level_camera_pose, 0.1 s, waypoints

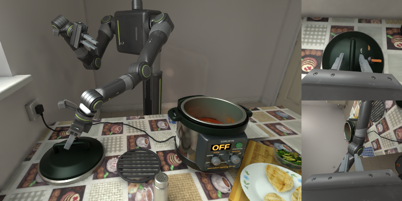R -266 94 835, 84 43 -33, -41 90 14, 15. L -330 440 551, -52 84 -14, -13 8 99, 44. Camera 1281, 0 42 91, 100 0 0
R433524459584543467459590514015 L418610388448584486487508599044

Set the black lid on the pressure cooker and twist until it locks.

R434524459584543467459590514015 L417613387448584485486509599044
